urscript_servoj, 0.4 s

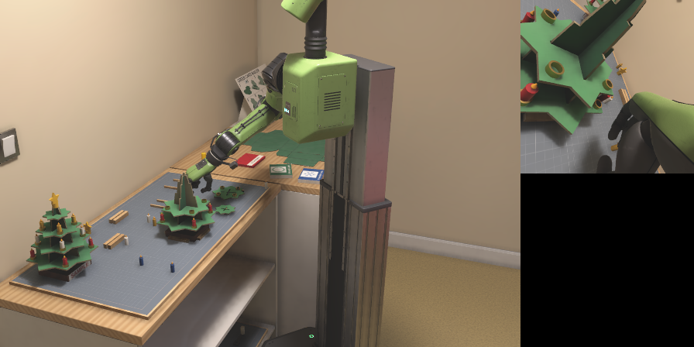R joints -39 51 129 -58 41, 314 -359 94, 1 -28 -96, 100 -5 2, 13, tips 18 27 106, 17 67 108, 6 43 74, -10 40 66. Torso joints 801. Base. Camera 924 1444 949, -40 -83 -38, -90 44 -1
servoj([-0.6726, 0.8820, 2.2447, -1.0113, 0.7182])
rq_move(220)
set_thumb([0.018, 0.027, 0.106])
set_index([0.017, 0.067, 0.108])
set_middle([0.006, 0.043, 0.074])
set_ring([-0.010, 0.040, 0.066])
set_torso([0.801])
set_base([0.000, 0.000, 0.0000])

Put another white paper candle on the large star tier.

servoj([-0.6756, 0.8853, 2.2462, -1.0109, 0.7229])
set_middle([0.006, 0.043, 0.073])
set_base([0.000, 0.000, -0.0293])
